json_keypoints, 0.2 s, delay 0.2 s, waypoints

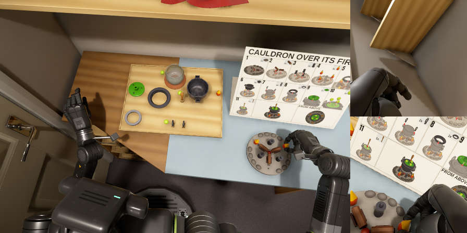R 355 -570 45, 3 24 -97, 99 -13 0, 5, tips 15 32 124, 16 59 126, 6 45 63, -10 43 56, -22 42 51. L 521 213 154, 94 26 -24, -23 -9 -97, 22, tips 15 -21 124, 15 -72 125, 7 -43 74, -10 -40 66, -22 -39 60. Base. Camera 120 -179 927, 37 4 -93, 1 -100 -4
{"right": {"points": [350.6, -598.9, 161.2, 342.1, -568.3, 44.8, 367.3, -571.5, 44.9], "thumb": [15.3, 31.6, 124.2], "index": [15.7, 58.7, 125.6], "middle": [6.2, 45.3, 62.5], "ring": [-9.7, 42.5, 56.1], "little": [-22.0, 41.9, 51.1]}, "left": {"points": [408.3, 182.1, 183.4, 515.8, 210.9, 134.0, 525.3, 214.7, 174.6], "thumb": [14.6, -20.8, 124.0], "index": [15.1, -72.3, 125.3], "middle": [6.6, -43.2, 74.0], "ring": [-10.1, -40.0, 66.1], "little": [-21.5, -39.3, 59.5]}, "base": [0.0, 0.0, 0.000]}

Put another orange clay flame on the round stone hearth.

{"right": {"points": [350.6, -598.2, 156.2, 344.6, -568.2, 39.7, 364.4, -570.9, 39.8], "thumb": [16.8, 43.3, 120.9], "index": [17.7, 46.7, 121.6], "middle": [6.1, 45.2, 62.4], "ring": [-9.8, 42.6, 55.8], "little": [-21.6, 41.9, 51.3]}, "left": {"points": [408.2, 182.2, 184.4, 515.4, 210.7, 134.0, 525.2, 214.7, 175.0], "thumb": [14.8, -21.7, 123.8], "index": [14.9, -72.3, 125.3], "middle": [6.6, -43.3, 74.2], "ring": [-10.2, -40.0, 65.4], "little": [-20.9, -39.3, 59.0]}, "base": [-0.5, -0.3, 0.000]}
